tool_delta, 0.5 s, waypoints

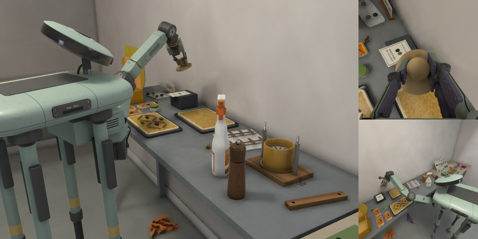R 4 321 1889, 27 74 61, 95 -30 -6, 33. Base. Camera 621, -1 33 94, 100 3 0

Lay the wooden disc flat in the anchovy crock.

R500500500500500500487 B462412499
